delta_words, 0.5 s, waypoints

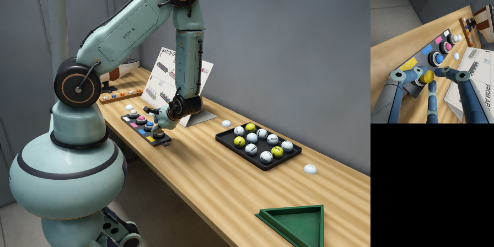R -108 517 1000, -46 63 63, 53 -37 76, 23, tips 0 -21 147, 12 7 143, -20 12 146. Base. Camera 585, 0 46 89, 100 0 0

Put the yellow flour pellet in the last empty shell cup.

R right 1 down 5 away 1 tipaway 0 open 8t500495500i504503500m496502500 B500500500
